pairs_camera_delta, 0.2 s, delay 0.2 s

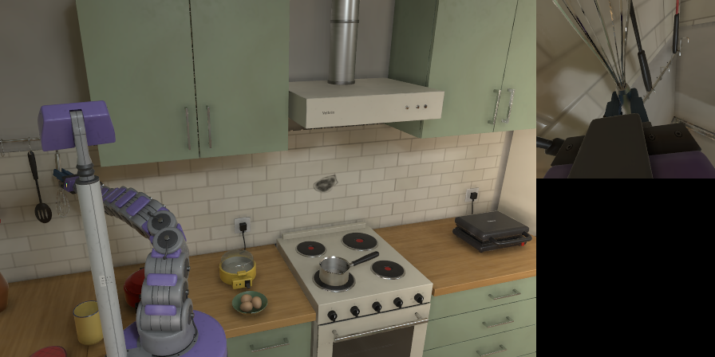R -875 -25 1757, -84 -42 35, -44 15 -89, 19. Base. Camera 1129, -1 -94 -35

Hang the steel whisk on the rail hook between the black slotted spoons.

position x=+3 y=+0 z=+6 rotation rx=+3.4 ry=+0.6 rz=-1.5 grip=-19 | base forward=+0 left=+0 turn_left=+0.0
